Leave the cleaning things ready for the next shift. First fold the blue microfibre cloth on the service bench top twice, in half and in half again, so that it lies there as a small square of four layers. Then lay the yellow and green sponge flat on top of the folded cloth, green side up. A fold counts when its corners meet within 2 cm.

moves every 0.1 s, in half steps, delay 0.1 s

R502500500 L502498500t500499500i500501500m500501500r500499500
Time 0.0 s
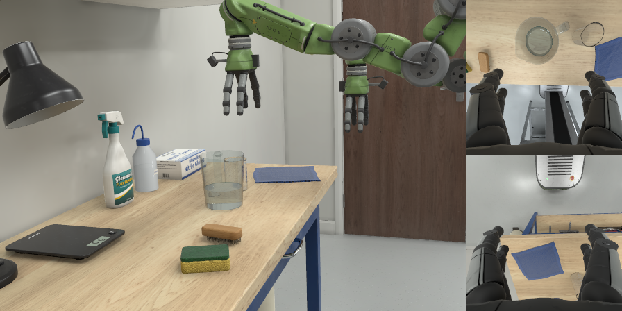C512 R591567652500600500465500406126t518426647i518574647m482574647r482426647e661533637 L502544598500600500535500594126t518574647i518426647m482426647r482574647e570504569

R497500505t500506500i500494500m500494500r500506500 L499504484500498502500t500494500i500506500m500506500r500494500
R486502513500498500500t500512500i500489500m500489500r500511500 L493514459501496504500t500488500i500512500m500512500r500488500
R478504521500496500500i500489500m500489500r500511500 L488524433501494504500t500488500i500512500m500512500r500488500e507520468
R471506529500494500500t500509499i500489499m500489499r500511499 L484530416499492506500t500491500i500511500m500511500r500489500e510520461
R466508534500494502500t500506500i500489500m500489500r500511500 L482534408499490506500t500494500i500511500m500511500r500489500
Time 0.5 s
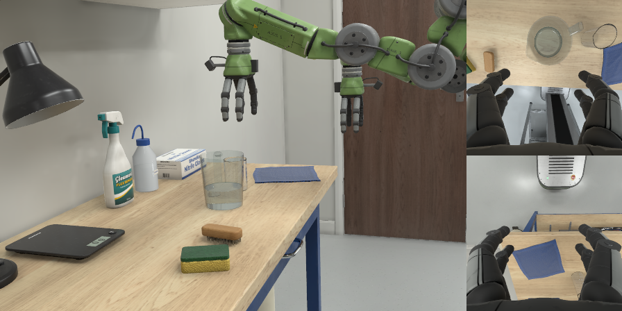C512 R587568656501600499467500406109t518438647i518563647m482563647r482437647e658533638 L500547588497600501532500595107t518562647i518438647m482438647r482562647e571507564

R463508537500494502500t500505500i500489500m500489500r500511500 L482534406499492506500t500495500i500511500m500511500r500489500
R461508539500494502500t500506500i500488500m500488500r500512500 L480532408499492506500t500495500i500511500m500511500r500489500
R462508541502494502500t500507500i500489500m500489500r500511500 L482534408500490508500t500494500i500504500m500504500r500496500
R461508539502492500500t500508500i500489500m500489500r500511500 L482534408502490508500t500492500i500504500m500504500r500496500
R463508539500492500500t500508500i500488500m500488500r500512500 L482534408501492506500t500501500
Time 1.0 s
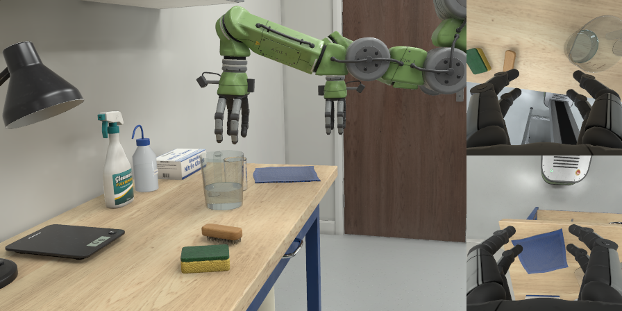C512 R576571666501600500472500404083t518447647i518546647m482546647r482454647e646534642 L494557563491600501523502597086t518553647i518451647m482451647r482549647e573515553

R463508539500494502500t500508500i500488500m500488500r500512500 L482532408499492506500t500493501i500518499m500518499r500482499
R462508541502494502500t500509500i500488500m500488500r500512500e460496521 L482534410500490508500t500500499i500501500m500501500r500499500
R462508541502494502500t500509500i500495500m500495500r500505500e461488521 L482532410500490508500t500495500i500504500m500504500r500496500
R462508541500494502500t500510500i500495500m500495500r500505500e460494523 L482532408500492508500t500499499i500492500m500492500r500508500e496510480
R461508539500494502500t500512500i500496500m500496500r500504500 L480532408502492508500
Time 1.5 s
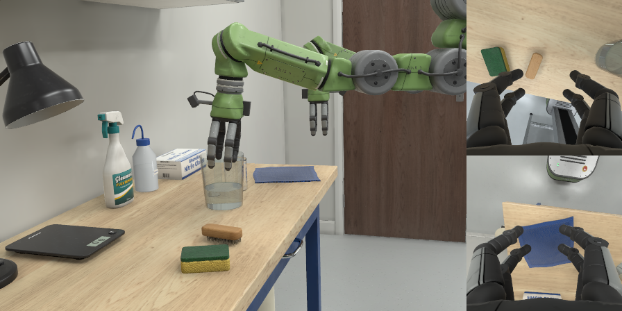C512 R565574677501600500479500402055t518461647i518532647m482532647r482468647e634533648 L488567537485599500515502599074t518548647i518458647m482458647r482542647e573522543

R463508539500494502500t500503500i500493499m500493499r500507499 L481532410502492508500
R462508541500494502500t500514497i500475493m500475493r500525493 L482534408502490508500
R462508541500492502500t500504500i500499500m500499500r500501500 L482532408500490508500
R464508541500492502500t500512498i500490497m500490497r500510497 L482532410500492508500
R464508541502494502500t500498501i500512503m500512503r500488503 L483532414502492508500
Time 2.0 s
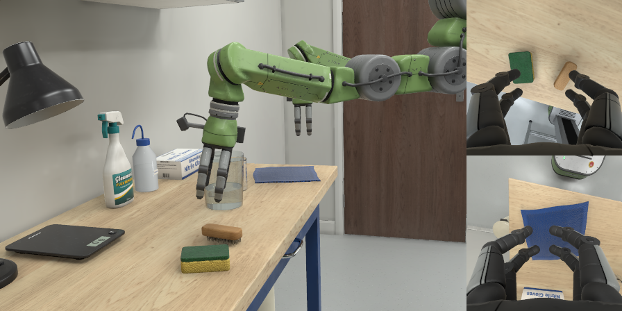C512 R554577688501600499485499401028t518474646i518518645m482518645r482482645e622531655 L482576512479598500507501600078t518547646i518453647m482453647r482547647e570524532

R463508539502494502500t500497501 L488526425502492508500
R463508539500494502500 L489518441499494506500
R467508536500494502500 L494512464499496504500
R472508533500494502500 L501502485
R479506527500496502500
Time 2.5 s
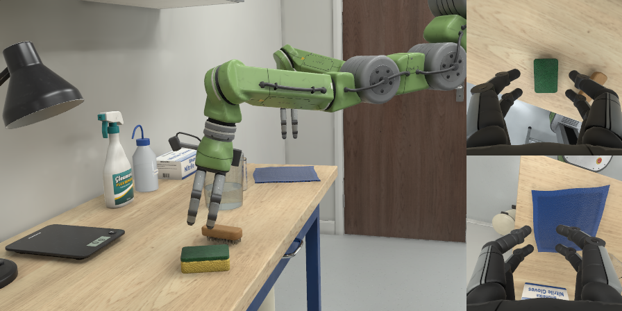C512 R543579698501600500491500400039t518472647i518527647m482527647r482473647e611528662 L478583496474597500501500600078t518547646i518453647m482453647r482547647e567524523

R484502522
R491500514500498502500
L502498502
R502500500
hold
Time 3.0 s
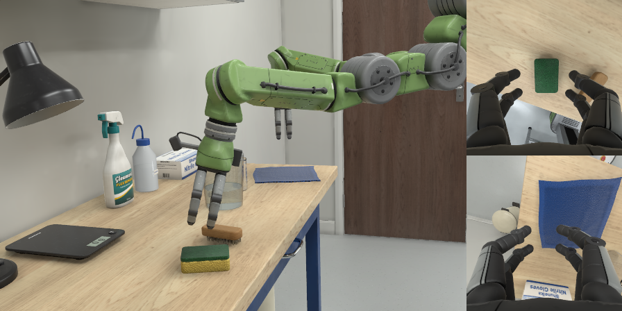C512 R539580702500600500493500400040t518472647i518528647m482528647r482472647e607526666 L478582496474597500501500600078t518547646i518453647m482453647r482547647e567524523

hold
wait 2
R507500503 L505494503
hold
L505496503
Le494508499
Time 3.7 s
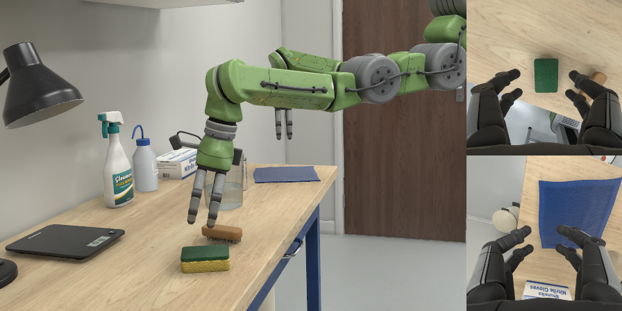C512 R540580702500600500493500400040t518472647i518528647m482528647r482472647e607526666 L478582496474597500501500600078t518547646i518453647m482453647r482547647e567524523

hold
R502502502
R503518505
R506538507
R506556507
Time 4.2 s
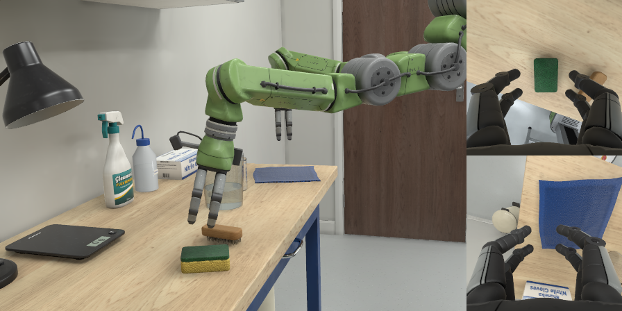C512 R540582703500600500493500400040t518472647i518528647m482528647r482472647e607527666 L478582496474597500501500600078t518547646i518453647m482453647r482547647e567525523

R506566507
R505568505
R502564502
R502556500
R504544499
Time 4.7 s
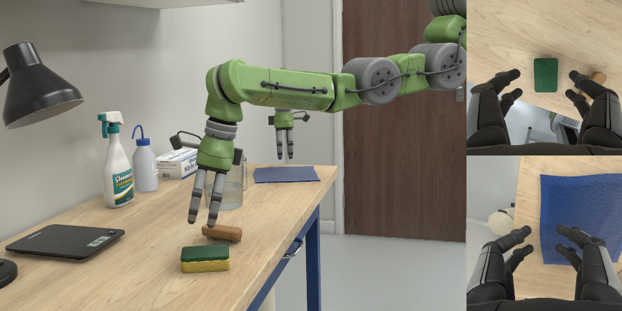C512 R540599704501600499493499400040t518472647i518528647m482528647r482472647e607533666 L478582496474597500501500600078t518547646i518453647m482453647r482547647e567525523

R504532501
R504522501
hold
R504504501
hold
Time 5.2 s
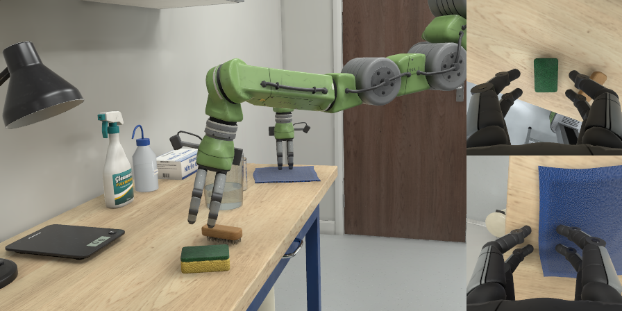C512 R540607704500600500493500400039t518472647i518527646m482527646r482472647e607535667 L478582496474597500501500600078t518547646i518453647m482453647r482547647e567525523

Ri500501500m500501500
Rt500503500i500498500m500498500r500503500
Rt500505500i500496500m500495500r500505500
Rt500505500m500496500r500505500
Rt500505500i500496500m500496500r500505500
Rt500505500i500496500m500496500r500505500
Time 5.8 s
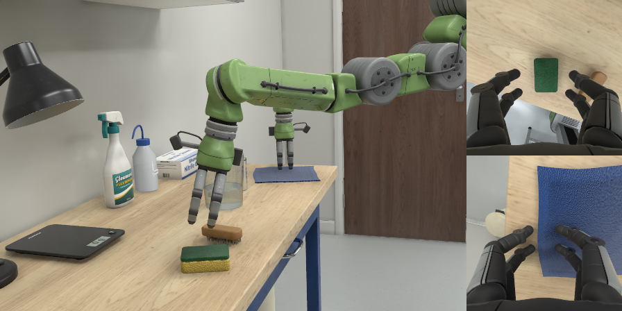C512 R540607704500600499493499400033t518476647i518525646m482525646r482476647e607535667 L478582496474597500501500600078t518547646i518453647m482453647r482547647e567525523

Rt500505500i500496500m500496500r500505500
R504502501t500505500i500496501m500496501r500505500
Rt500505500i500496501m500496501r500505500
Rt500505500i500496500m500496500r500505500
R504504501t500505500i500495500m500494500r500505500
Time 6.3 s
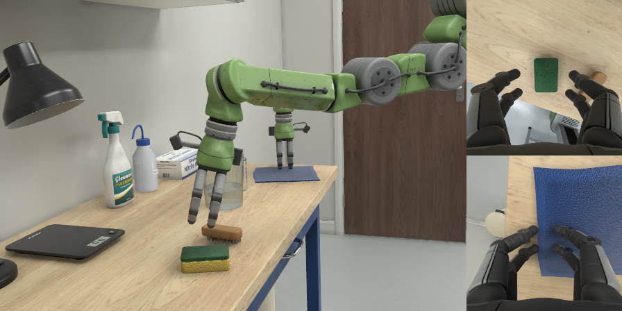C512 R540607704500600499493499400022t518484647i518521647m482521647r482483647e607535667 L478582496474597500501500600078t518547646i518453647m482453647r482547647e567525523

Rt500505500i500495500m500494500r500505500
Rt500505500i500495500r500505500
Rt500505500i500495500m500495500r500505500
Rt500506500i500495500m500494500r500506500
Rt500506500i500494500r500506500
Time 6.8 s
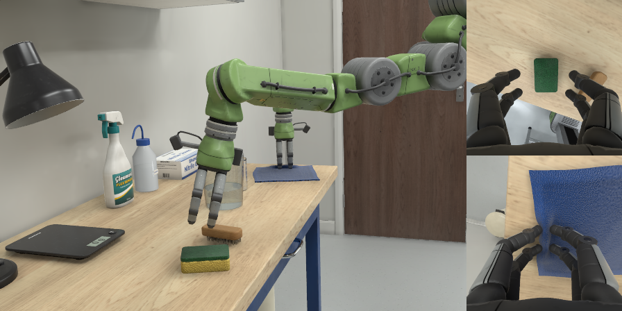C512 R540607704500600499493499400010t518490647i518517647m482516647r482489647e607535667 L478582496474597500501500600078t518547646i518453647m482453647r482547647e567525523

Rt500507499m500494499r500507499
Rt500506499i500500499m500498499r500509498
Rr500510498
Rt500508496i500488496m500488496r500514494
Rt500519488i500469485m500471485r500528482
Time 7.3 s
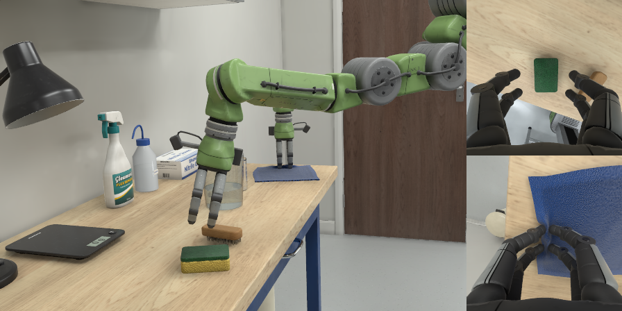C512 R540607704500600500493500400003t518497647i518516647m482514647r482494648e607535667 L478582496474597500501500600078t518547646i518453647m482453647r482547647e567525523

Rt500529479i500455471m500457471r500540467
Rt500532476i500452466m500455466r500543462
R506502499m500455467r500542463
R505492497
R505480493i500453467
R503466485
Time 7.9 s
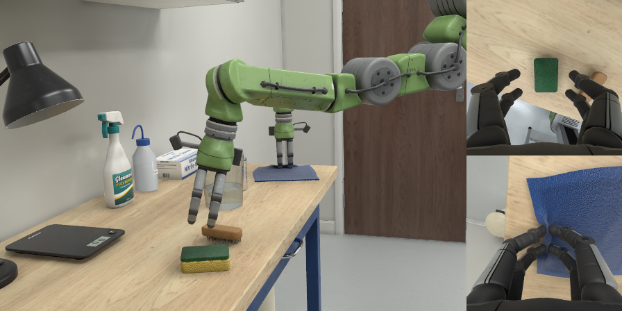C512 R540607703500600500493500400000t518498646i518514646m482512646r482496646e607535666 L478582496474597500501500600078t518547646i518453647m482453647r482547647e567525523

R501456477
R501452469
R500454461
R499462455
R498468453
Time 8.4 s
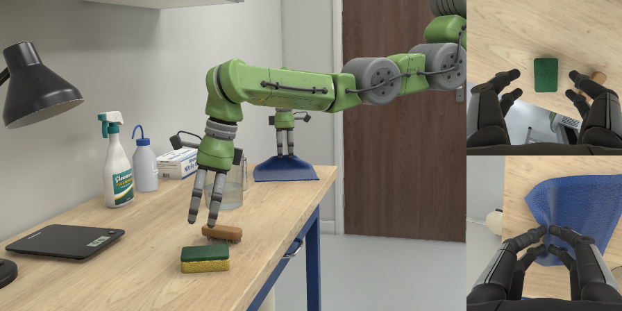C512 R540596696500600500493500400000t518498646i518514646m482512646r482496646e609535662 L478582496474597500501500600078t518547646i518453647m482453647r482547647e567525523

R501480457
R501490465
R502496481
R503498493
hold
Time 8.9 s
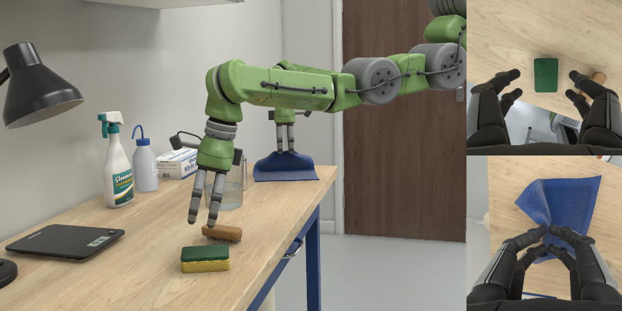C512 R539591686500600500493500400000t518498646i518514646m482512646r482496646e611535657 L478582496474597500501500600078t518547646i518453647m482453647r482547647e567525523

hold
hold
hold
hold
hold
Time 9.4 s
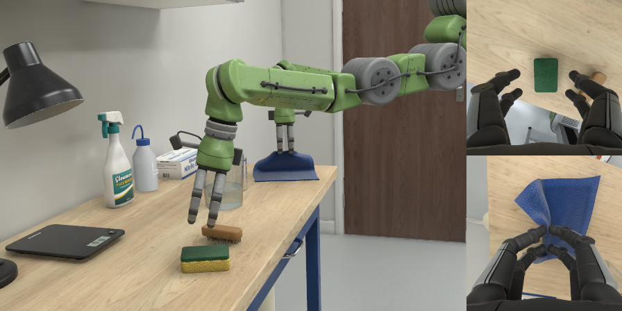C512 R539591686500600500493500400000t518498646i518514646m482512646r482496646e610535657 L478582496474597500501500600078t518547646i518453647m482453647r482547647e567525523

hold
R501502485500502500500
R499504467500504500500
R499508457500504500500
R498514453500504502500
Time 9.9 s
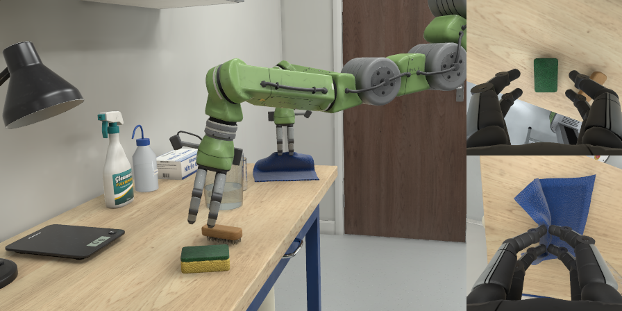C512 R538592683500600500492500400000t518498646i518514646m482512646r482496646e611536656 L478582496474597500501500600078t518547646i518453647m482453647r482547647e567525523

R499524455500504500500
R499530459
R499534466500502500500
R498536474
R501530484
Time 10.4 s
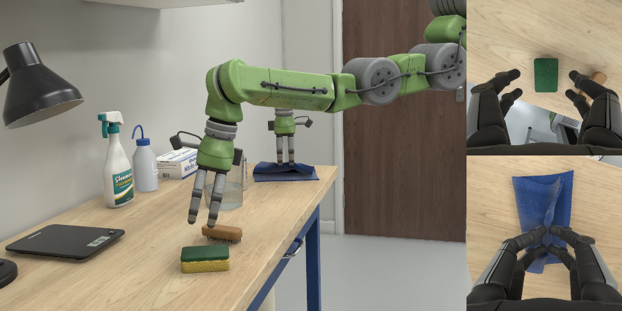C512 R537599671501600500489500401000t518498646i518514646m482512646r482496646e612540650 L478582496474597500501500600078t518547646i518453647m482453647r482547647e567525523

R502522489
R503510495
hold
hold
hold
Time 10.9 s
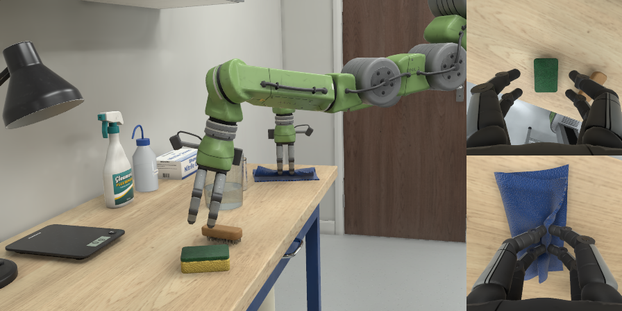C512 R537604668500600500489500401000t518498646i518514646m482512646r482496646e612542649 L478582496474597500501500600078t518547646i518453647m482453647r482547647e567525523

R502500502
hold
R503498495
R502498489
R501498487
R502498489
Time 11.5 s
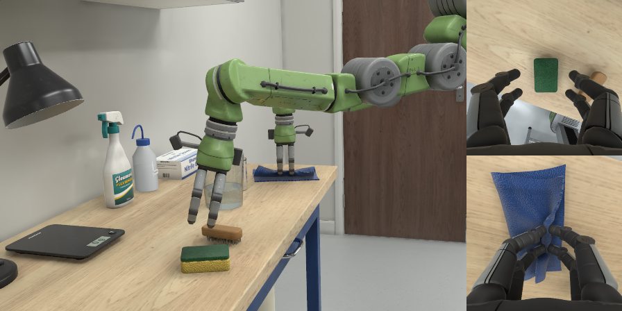C512 R537604667500600500488500401000t518498646i518514646m482512646r482496646e612542649 L478582496474597500501500600078t518547646i518453647m482453647r482547647e567525523

hold
R502500500
hold
hold
hold
R504498499t500531477i500454467m500456468r500541464
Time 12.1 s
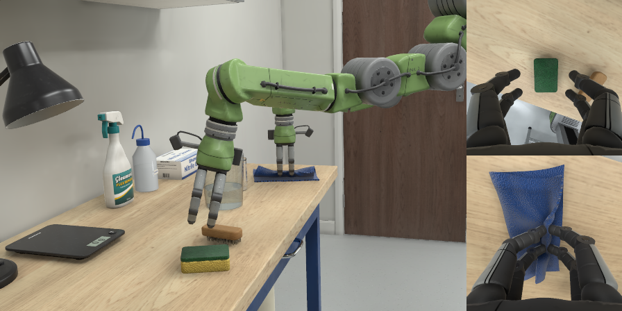C512 R537604665500600500489500401000t518498646i518514646m482512646r482496646e612542648 L478582496474597500501500600078t518547646i518453647m482453647r482547647e567525523

Rt500519486i500465479m500467480r500529478
R502496498t500493497i500492495m500494495r500500495
R501496496t500475500i500513500m500515500r500477500
Rt500473501i500519501m500520502r500473501
R503496497t500476501i500522502m500523502r500472501
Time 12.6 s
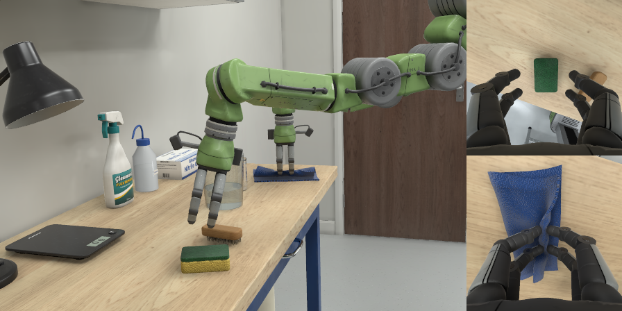C512 R536604664500600500489500401016t518483645i518515645m482515644r482487645e612542648 L478582496474597500501500600078t518547646i518453647m482453647r482547647e567525523

R503488495t500491500i500511501m500511501r500487500
R503478493500502500500t500499500i500503500m500503500r500497500
R505468495500508500500
R510460498500514500500
R517462502500524500500t500501500i500499500m500499500r500502500
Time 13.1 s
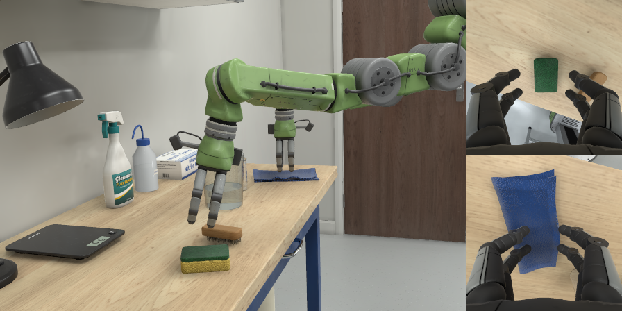C512 R537598663500600500484500401046t518469646i518531646m482531646r482469646e612541647 L478582496474597500501500600078t518547646i518453647m482453647r482547647e567525523

R522468507498536500500r500501500
R527478513498546500500
R530484516500552500500
R532490518500556498500
R534490517500558498500
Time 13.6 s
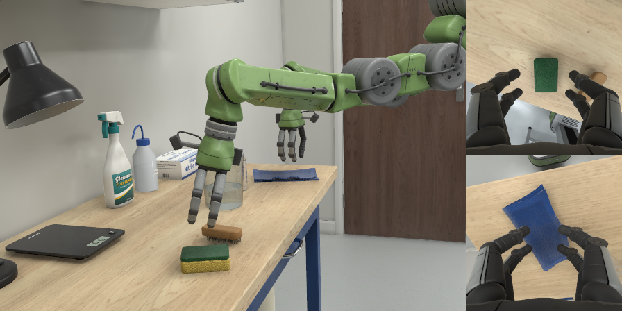C512 R543591666500600500447500415045t518470646i518530646m482530646r482470646e617542647 L478582496474597500501500600078t518547646i518453647m482453647r482547647e567525523

R536490515500560500500
R534488515500560500500
R534484517500560500500
R534482517500558500500
R532480516500556498500e513496503
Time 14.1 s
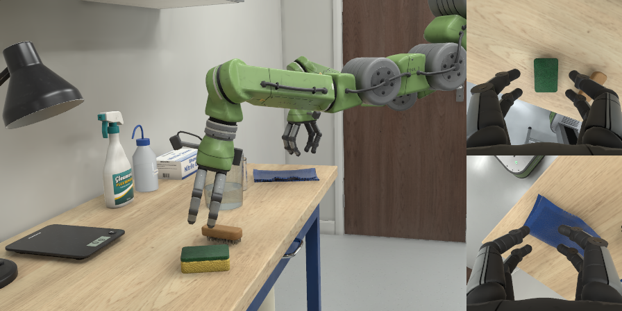C512 R552588670499600500410499457044t518470646i518530646m482530646r482470646e623545648 L478582496474597500501500600078t518547646i518453647m482453647r482547647e567525523

R530478514500552498500e513490503 Le496504499
R527478513500546500500
R525480511500540500500
R519478510500532500500
R516482509500524498500
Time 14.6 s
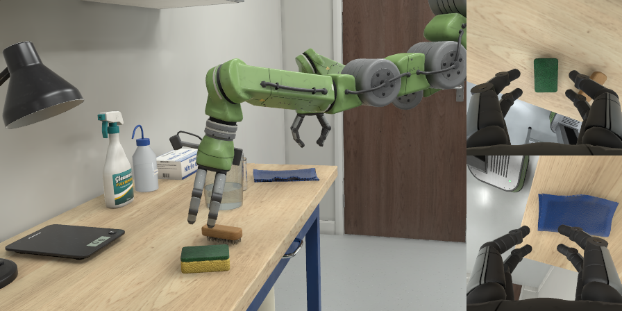C512 R558582673499600500400499500044t518470646i518530646m482530646r482470646e628544648 L478582496474597500501500600078t518547646i518453647m482453647r482547647e567526523

R510488506500512498500
R504496501500504500500
hold
hold
R503516487e505496495 Le498500500
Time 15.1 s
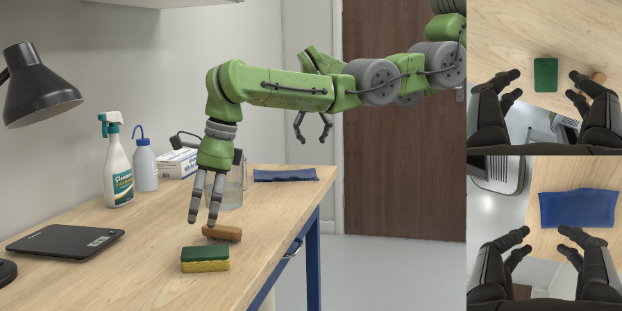C512 R560581674500600500400500509044t518470646i518530646m482530646r482470646e628543649 L478582496474597500501500600078t518547646i518453647m482453647r482547647e567526523

R500534473500502500500
R500552471
R501564477498502500500
R501568485
R500568492
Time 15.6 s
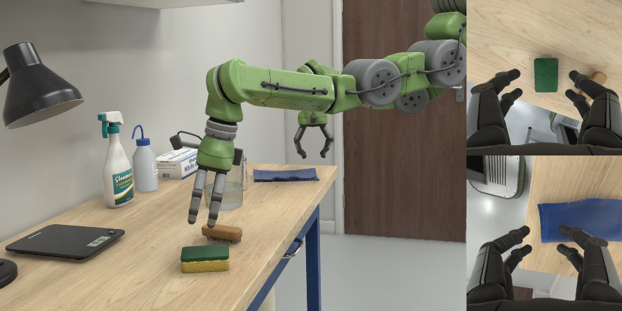C512 R559593668501600500401501510044t518470646i518530646m482530646r482470646e631548646 L478582496474597500501500600078t518547646i518453647m482453647r482547647e567526523

R502560498500500502500
R504548499
R504534499
R504524501
R504512501
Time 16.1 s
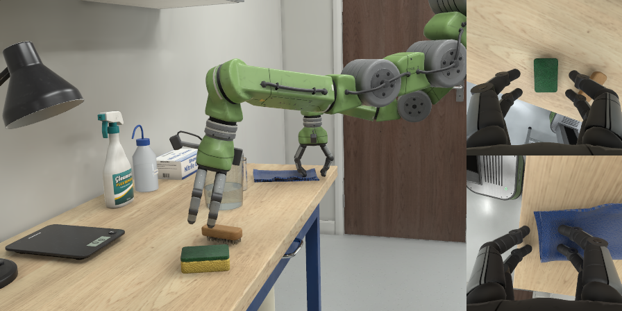C512 R559607667500600500401500510044t518470646i518530646m482530646r482470646e633553645 L478582496474597500501500600078t518547646i518453647m482453647r482547647e567526523

hold
Ri500501501m500501501
R504508501
Rt500502500i500499501m500499501r500502500
Rt500504500i500496501m500496501r500505500
Rt500504500
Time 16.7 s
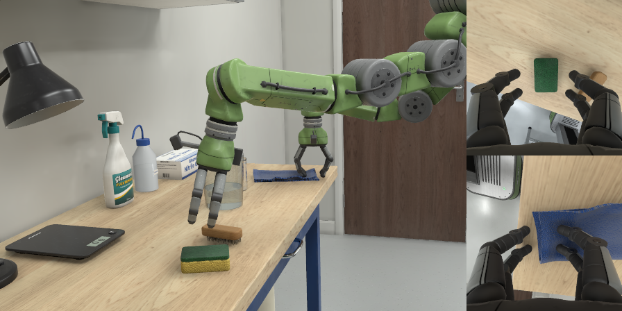C512 R559607667499600500401499510042t518471646i518528646m482528646r482470646e633554645 L478582496474597500501500600078t518547646i518453647m482453647r482547647e567526523

Rt500504500i500496500m500496500r500505500
Rt500504500i500495500m500495500r500505500
Rt500504500m500495500
Rt500504500r500504500
Rt500504500i500496500m500496500r500504500
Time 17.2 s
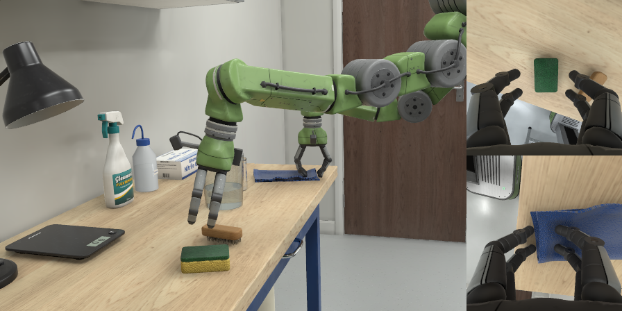C512 R558607667498600500401498510032t518477646i518525646m482524646r482477646e633554645 L478582496474597500501500600078t518547646i518453647m482453647r482547647e567526523

Rt500504500i500496500m500496500r500504500
Rt500504500m500496500r500504500
Rt500504500i500496500m500496500r500504500
Rt500504500m500496500r500504500
Rt500504500i500496500r500505500
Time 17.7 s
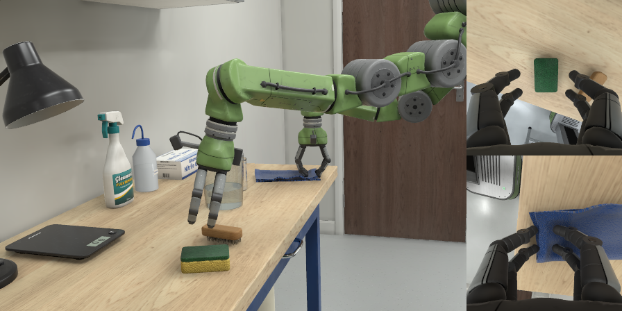C512 R558607667499600500401499510023t518483646i518522646m482521646r482483646e633554645 L478582496474597500501500600078t518547646i518453647m482453647r482547647e567526523

Rt500504500m500496500r500505500
Rt500504500r500505500
Rt500504500i500497501m500496501r500505500
Rt500504500i500497501r500505500
Rt500504501i500497501m500496501r500505500
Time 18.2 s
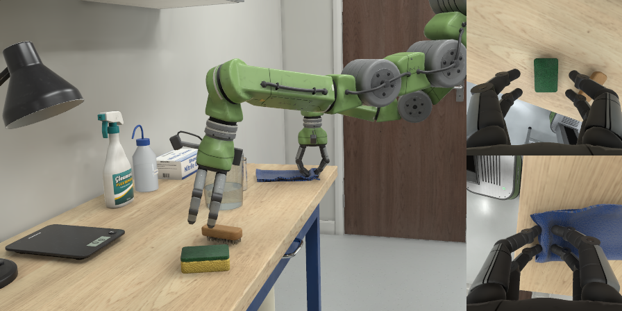C512 R558607667499600500401499510014t518489646i518519646m482518646r482489647e633554645 L478582496474597500501500600078t518547646i518453647m482453647r482547647e567526523

Rt500504500i500496500m500495500r500506500
Rt500505500i500495500m500494500r500506500
Rt500506500i500495500m500494500r500506500
Ri500495500m500499500r500507499
Rt500507500i500499500
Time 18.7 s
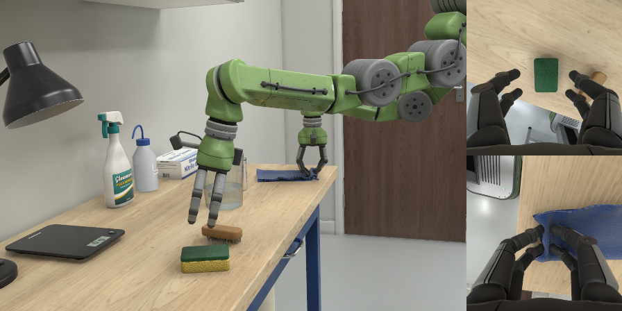C512 R558607667499600500401499510007t518494648i518517647m482516647r482494648e633554645 L478582496474597500501500600078t518547646i518453647m482453647r482547647e567526523

Rt500514492i500480492m500479491r500521489
Rt500526484i500463480m500462479r500536475
Rt500533474i500451466m500451465r500545460
R506508501r500545461
R504498501i500453467m500452466
R500486502t500532476
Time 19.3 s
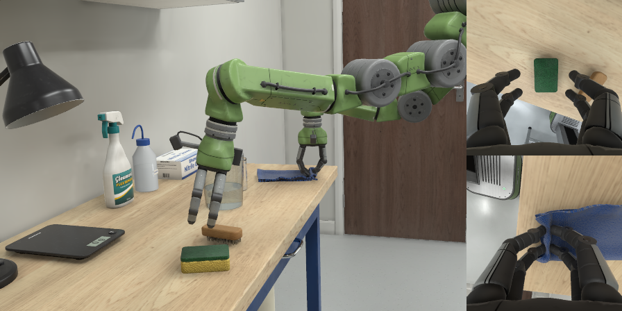C512 R558607667499600500401499510003t518498647i518516646m482514646r482497647e633554645 L478582496474597500501500600078t518547646i518453647m482453647r482547647e567526523

R492470502
R484456503
R478448503
R472448504
R468452505
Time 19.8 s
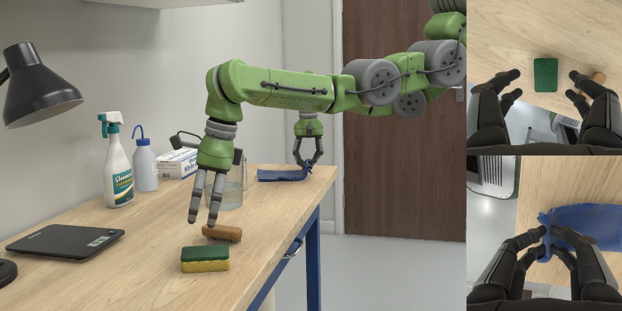C512 R555598667500600500401500510002t518497647i518516646m482514646r482497647e628550646 L478582496474597500501500600078t518547646i518453647m482453647r482547647e567526523

R462458506
R462472506
R468484505
R482492502
R496498501
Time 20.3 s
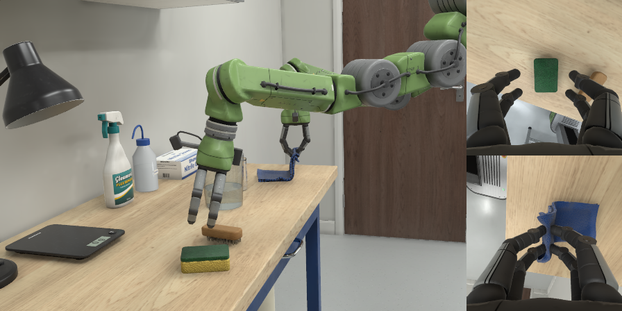C512 R545589668500600500401500510002t518497647i518516646m482514646r482497647e618544649 L478582496474597500501500600078t518547646i518453647m482453647r482547647e567526523

hold
hold
hold
R482502504
R462506506500502500500
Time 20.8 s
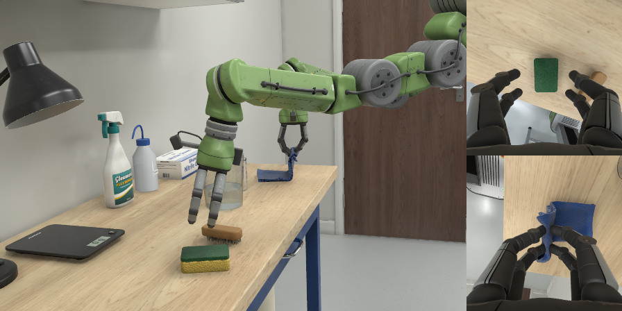C512 R544589668500600500401500510002t518497647i518516646m482514646r482497647e617544649 L478582496474597500501500600078t518547646i518453647m482453647r482547647e567526523

R451516509
R449526509
R457534507
R466538505
R478536505
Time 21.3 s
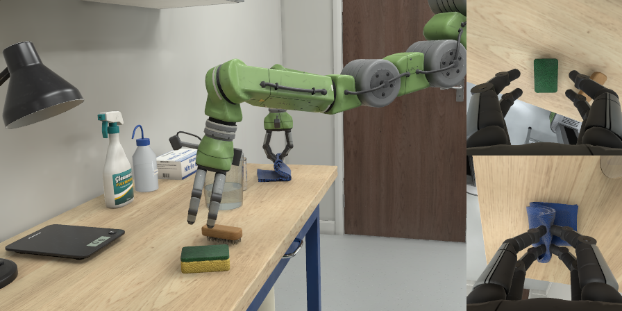C512 R531595670501600500401501511002t518497647i518516646m482514646r482497647e606539651 L478582496474597500501500600078t518547646i518453647m482453647r482547647e567526523

R488526503
R498514502
R502504502
hold
hold
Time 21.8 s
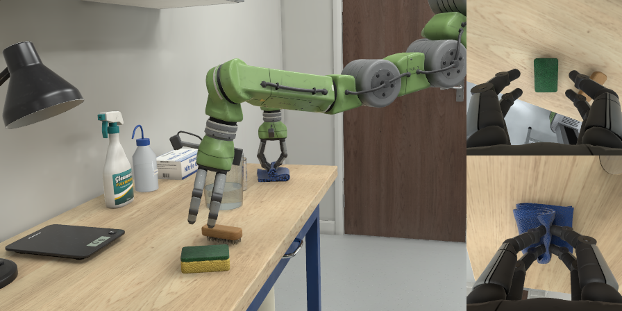C512 R528601671500600500401500511002t518497647i518516646m482514646r482497647e603539652 L478582496474597500501500600078t518547646i518453647m482453647r482547647e567526523

R502498502t500531477i500454468m500453467r500544462
R500498502t500519486i500465480m500465479r500531477
R498496502t500494497i500491495m500492495r500500495
R498496500t500475500i500512500m500513500r500476500
R498498500t500474500i500517501m500518500r500472500
R498496502t500475500i500521502m500521501r500472500
